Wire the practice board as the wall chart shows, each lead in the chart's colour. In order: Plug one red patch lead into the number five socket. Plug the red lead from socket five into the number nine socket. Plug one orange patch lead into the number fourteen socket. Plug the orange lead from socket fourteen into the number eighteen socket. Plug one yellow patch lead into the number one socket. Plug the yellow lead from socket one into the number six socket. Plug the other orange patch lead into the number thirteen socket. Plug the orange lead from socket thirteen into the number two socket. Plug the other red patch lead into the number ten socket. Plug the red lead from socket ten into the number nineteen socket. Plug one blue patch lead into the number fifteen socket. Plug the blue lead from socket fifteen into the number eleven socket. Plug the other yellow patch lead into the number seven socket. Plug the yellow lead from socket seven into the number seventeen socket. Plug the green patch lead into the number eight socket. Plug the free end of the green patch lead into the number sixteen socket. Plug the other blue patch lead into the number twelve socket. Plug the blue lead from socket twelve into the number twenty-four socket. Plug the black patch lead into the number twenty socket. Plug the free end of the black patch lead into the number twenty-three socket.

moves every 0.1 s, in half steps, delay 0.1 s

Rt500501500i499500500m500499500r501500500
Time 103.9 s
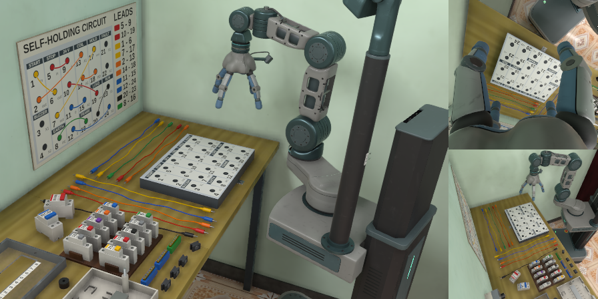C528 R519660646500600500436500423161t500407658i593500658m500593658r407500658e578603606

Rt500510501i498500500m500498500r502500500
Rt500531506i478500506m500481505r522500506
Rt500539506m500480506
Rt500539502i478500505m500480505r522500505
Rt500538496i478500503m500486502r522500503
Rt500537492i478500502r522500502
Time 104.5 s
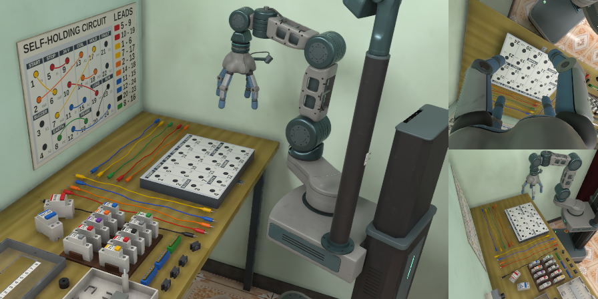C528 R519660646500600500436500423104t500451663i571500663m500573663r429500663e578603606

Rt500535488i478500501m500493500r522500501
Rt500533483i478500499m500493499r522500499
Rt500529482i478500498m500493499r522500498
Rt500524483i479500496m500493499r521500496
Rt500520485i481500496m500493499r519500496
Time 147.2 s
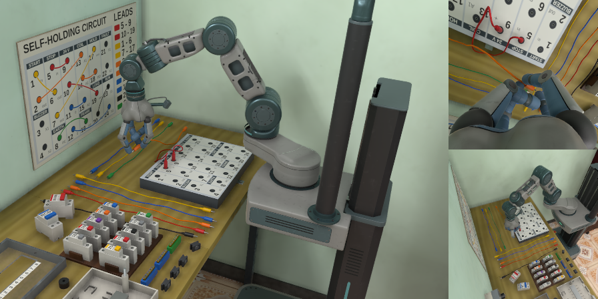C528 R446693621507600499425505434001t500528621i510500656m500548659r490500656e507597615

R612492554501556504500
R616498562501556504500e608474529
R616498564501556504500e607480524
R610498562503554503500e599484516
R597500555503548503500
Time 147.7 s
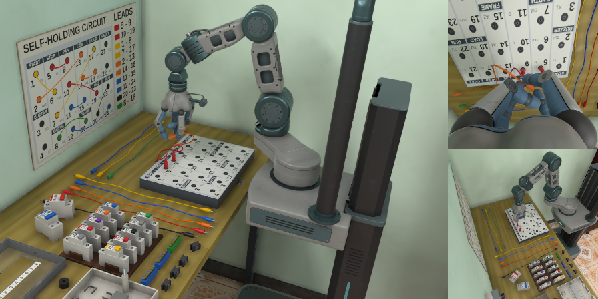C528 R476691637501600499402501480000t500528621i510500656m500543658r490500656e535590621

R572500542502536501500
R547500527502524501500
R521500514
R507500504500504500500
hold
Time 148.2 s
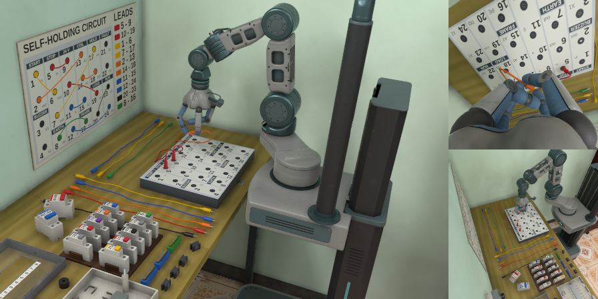C528 R487691643499600500400499499000t500528621i510500656m500543658r490500656e545589622

R500500500501500498500
hold
hold
hold
R502498499500500484500
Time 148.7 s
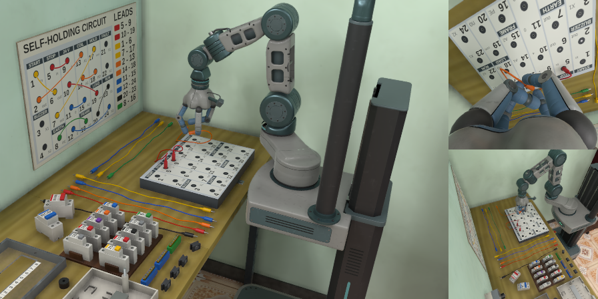C528 R487692643500600500400500499000t500528621i510500656m500543658r490500656e545589622

R508500500501500465500
R510502501500500446500
R515504500500500436500
R517508498501500434500
R516514496502498438500
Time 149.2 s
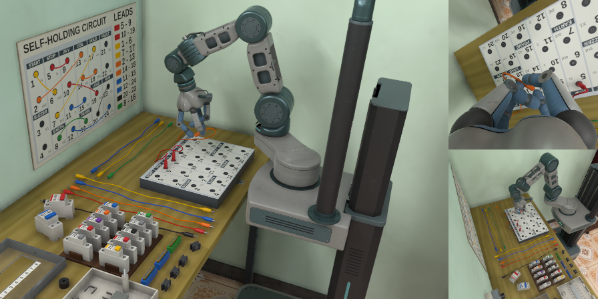C528 R492692644545590500410545499000t500528621i510500656m500543658r490500656e519594623

R514536495501500459500
R509558496501500480500
R510560501502500492500
R504552499
R501538498
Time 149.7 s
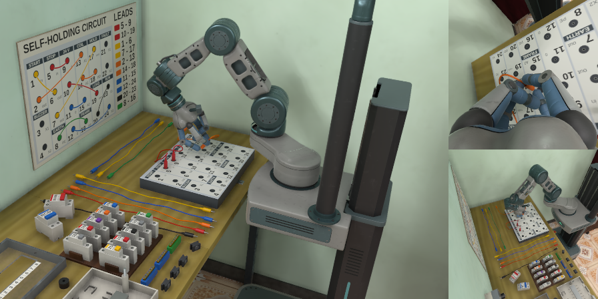C528 R495704643562579500421562499000t500528621i510500656m500543658r490500656e502604624

R498526499
R498516501
R496510501
R494504500
R490502499
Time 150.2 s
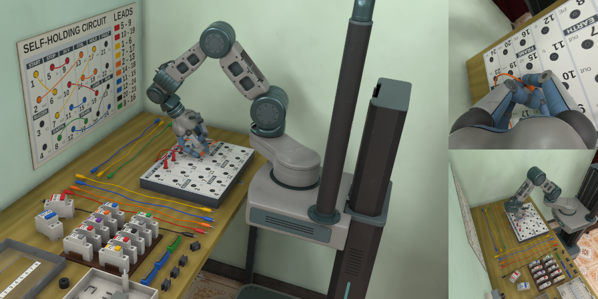C528 R494708643561579500421561499000t500528621i510500656m500543658r490500656e499606624

R490502499
R492502500
R492500500499498496500
R489496501501498490500
R485496502502500486500
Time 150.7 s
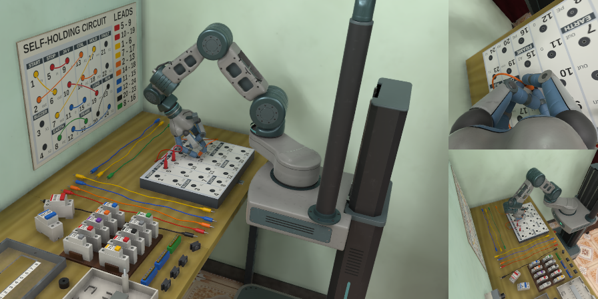C528 R492708643564577501423564499000t500528621i510500656m500542658r490500656e496608624

R484498500500500484500
R482498499500500485500
R482500499500500492500
R484500500501500502500
R489502501500498515500e534484511
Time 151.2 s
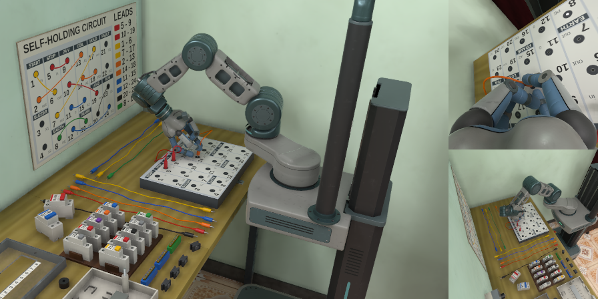C528 R487707643570571500429570500000t500528621i510500656m500542658r490500656e487615621

R498500501501498529500
R506500502499500541500
R506504500499502543500
R502508499497502536500
R502514499498500522500
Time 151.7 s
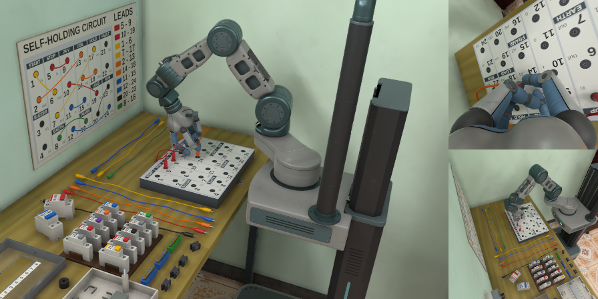C528 R487708643546589501411546499000t500528621i510500656m500542658r490500656e508603626

R502516499
R502518501m500499499
R499518502
R499518502
hold
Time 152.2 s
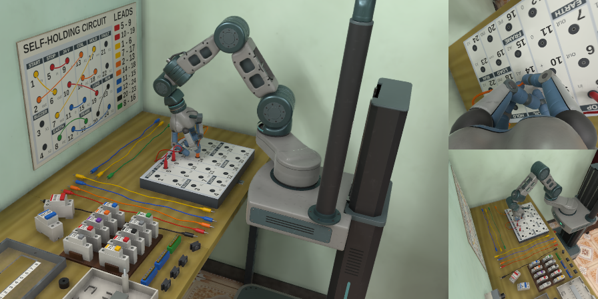C528 R487710643542591501409542499000t500528621i510500656m500541657r490500656e509602626

hold
hold
hold
hold
hold
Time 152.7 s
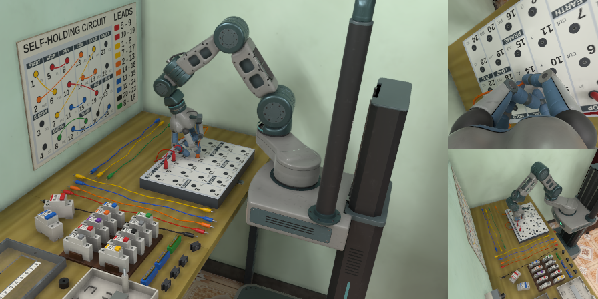C528 R487710643542591501409542499000t500528621i510500656m500541657r490500656e510602626

R500502500
R498496499
R498496499
hold
hold
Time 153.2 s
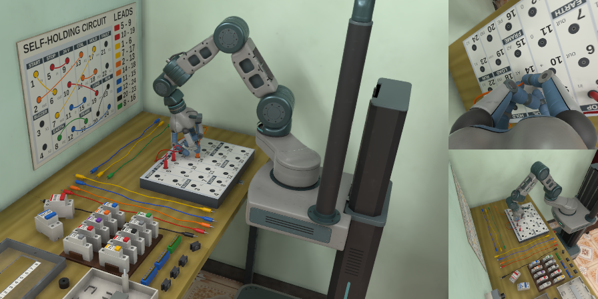C528 R487709643542591501409542499000t500528621i510500656m500541657r489500656e510602626

hold
hold
hold
hold
Ri508500500m500504500r492500500
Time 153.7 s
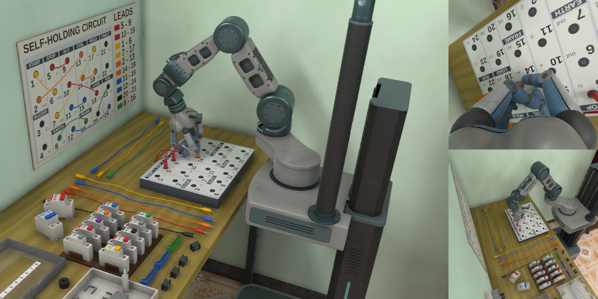C528 R487709643542591501409542499000t500528621i510500656m500541657r489500656e510602626

hold
Ri508500500r492500500
Ri509500500r491500500
R502500501i505500501r495500501
Rr498500501
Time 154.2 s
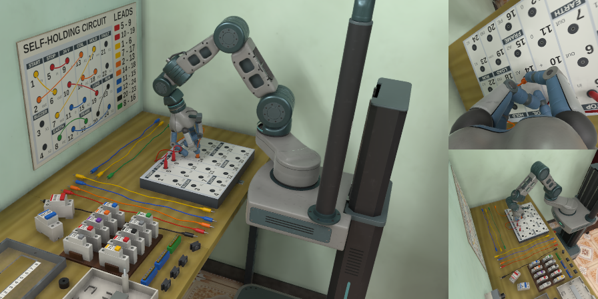C528 R487709643542591501409542499000t500528621i520500656m500545657r479500656e510602626

Ri500500501r501500501
Ri499500501
hold
hold
hold
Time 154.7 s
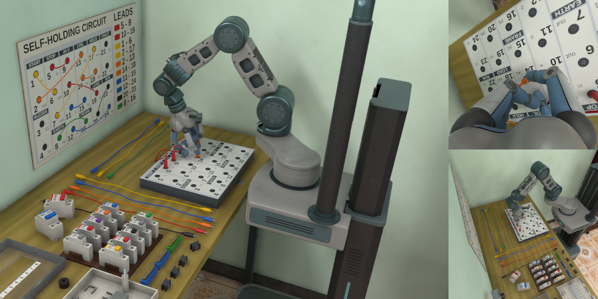C528 R487709643542591501409542499000t500528621i520500657m500545657r480500657e510602626

hold
hold
hold
hold
hold
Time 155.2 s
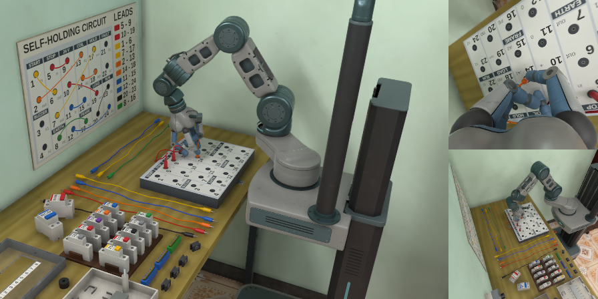C528 R487709643542591501409542499000t500528621i520500657m500545657r480500657e510602626

hold
hold
hold
hold
hold
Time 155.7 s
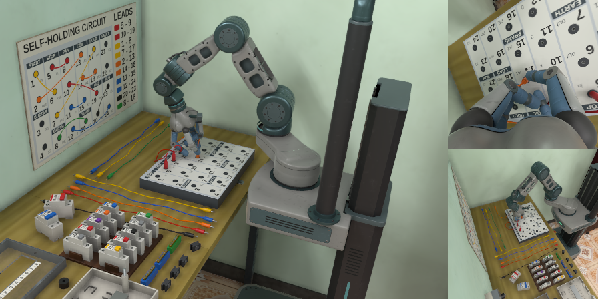C528 R487709643542591501409542499000t500528621i520500657m500545657r480500657e510602626

R500482500498500506500
R502462501498502514500
R505436503500506525500
R505420505502514532500
R502426517503528534500
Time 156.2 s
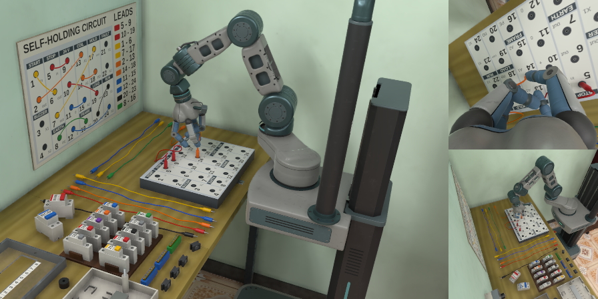C528 R487697644527596500404527504000t500528621i520500657m500545657r480500657e526594625

R496446530502544530500
R490470545504556526500
R488488555506564522500
R487498559506568516500
R484500560505570512500e499506520
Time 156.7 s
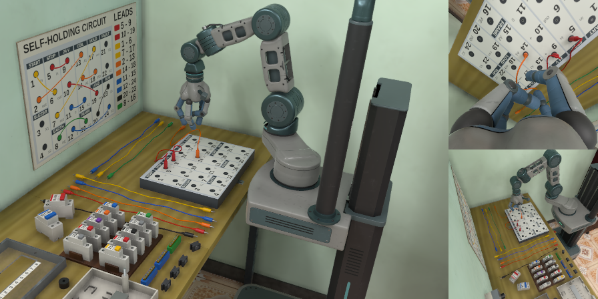C528 R484689655503600498415504552000t500528621i520500657m500545657r480500657e539591627

R482500561505570505500e488508524
R484500562503570503500
R482500561503570503500
R482502561503570503500
R484500562503570503500
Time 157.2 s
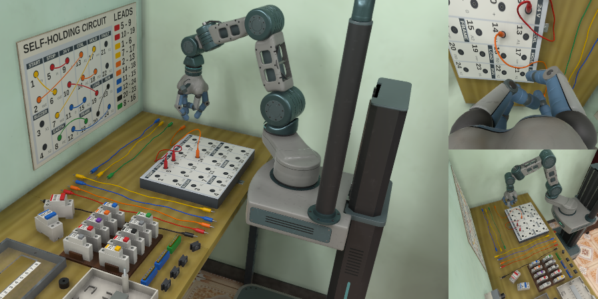C528 R479689672499600500464499593000t500528621i520500657m500545657r480500657e533593634

R484500562505570503500
R481500565511570507500
R477500570514566508500
R475500585517558507500
R472504596519548505500
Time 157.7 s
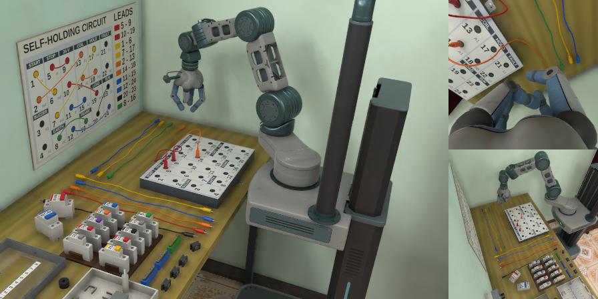C528 R474689691497599510525491596000t500528621i520500657m500545657r480500657e525597640

R473516602523532506500
R476532599525518507500
R484552585524506504500
R491564566522500502500
R496558540516498500500
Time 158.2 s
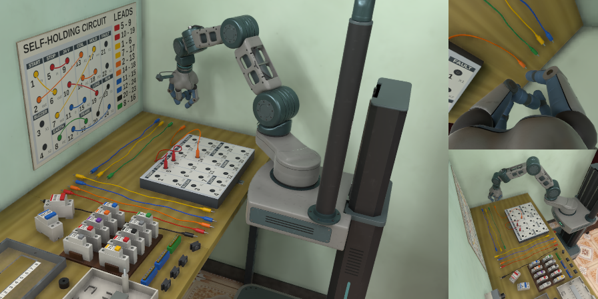C528 R469700715496596529541475588000t500528621i520500657m500545657r480500657e515606648

R499542518510496501500e494520515
R500522506
R501508502504498501500
R501500498502500501500
hold
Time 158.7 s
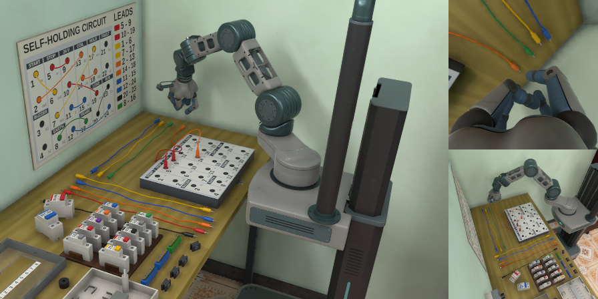C528 R469705718495594534540471587000t500528621i520500657m500545657r480500657e514609650

hold
hold
hold
Ri496500500r504500500
hold
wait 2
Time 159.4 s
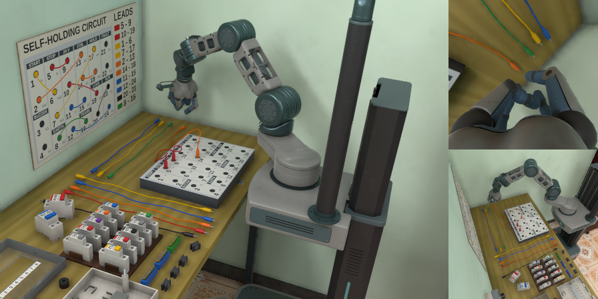C528 R469705718495594534540471587000t500528621i517500657m500545657r483500657e515609650

hold
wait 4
R498508499491502504500
R499516498481502509500
R499524496471504515500
R498528493466506518500
